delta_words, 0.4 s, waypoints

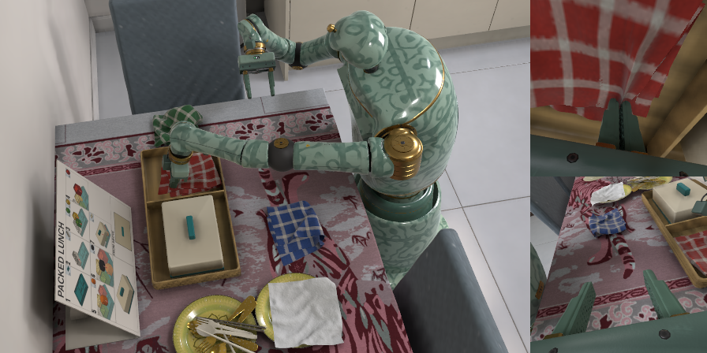R -32 1462 1462, 13 49 -86, -99 -1 -16, 60. L -299 1605 1226, -25 97 -5, 19 0 -98, 2. Base. Camera 1629, -1 79 61, 100 1 0

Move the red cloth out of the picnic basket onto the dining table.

R up 3 L right 27 up 61 away 5 tipnear 1 tipleft 2 close 1 B500500500
